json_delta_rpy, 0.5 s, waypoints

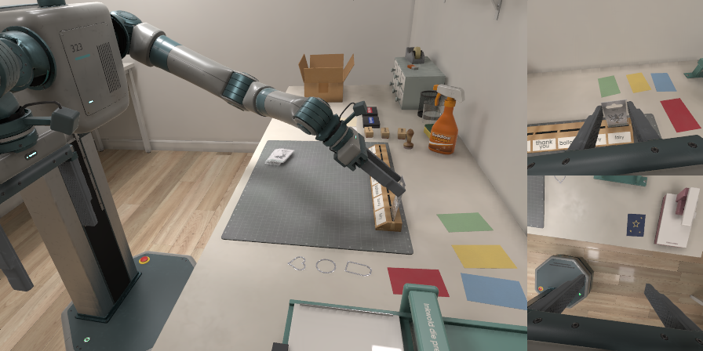R 366 -507 242, 0 0 -100, 0 -100 0, 128. L 895 -60 114, 76 -2 -65, 3 -100 7, 53. Base. Camera 773 -828 564, -22 84 -49, 97 22 -7

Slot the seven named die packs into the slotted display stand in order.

{"right": {"position": {"x": 0.0, "y": -0.1, "z": -0.1}, "rotation": {"roll": -0.1, "pitch": -0.1, "yaw": 0.0}}, "left": {"position": {"x": -1.9, "y": -4.7, "z": -13.4}, "rotation": {"roll": 2.9, "pitch": 0.2, "yaw": -0.4}, "grip": 0.37}, "base": {"forward": 0.0, "left": 0.1, "turn_left": 0.0}}
